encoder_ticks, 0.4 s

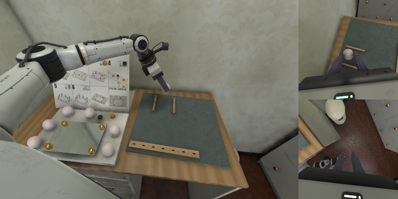R joints 75 84 -78 120 -93 89 57, 356 -384 923, 0 0 -100, -35 -94 0, 27. L joints 85 41 -86 75 95 -62 161, 638 185 949, 31 -37 -87, -76 -64 0, 44. Torso joints 375. Base. Head 26 44. Camera 144 36 1348, 65 31 -70, 44 -90 0
2905,2999,1160,3418,993,3057,2699,27,3014,2514,1070,2897,3128,1343,3884,44,375,0,0,2048,2342,2550

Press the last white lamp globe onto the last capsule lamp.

2905,2999,1160,3418,993,3057,2699,27,3000,2672,1077,3113,3099,1350,3951,34,375,0,0,2048,2341,2550
